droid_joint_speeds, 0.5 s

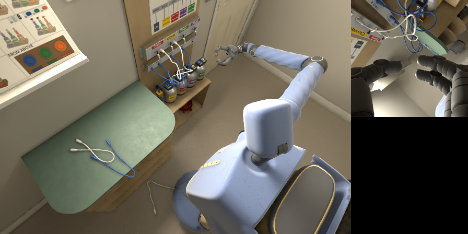R joints 16 92 -42 83 9 76 -51, 657 -673 993, 35 92 -15, -78 21 -59, 26, tips 0 -25 159, 15 23 160, -15 23 160. Torso joints 641. Base. Camera 151 317 1950, 32 -36 -88, -69 -72 5

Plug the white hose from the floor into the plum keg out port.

[-0.09, 0.27, -0.21, 0.47, -0.17, -0.06, 0.15, 0.83, 0.000, 0.000, 0.000, 0.000, 0.000, 0.000, 0.000, 0.000, 0.000, -0.001, 0.000, 0.000, 0.000]
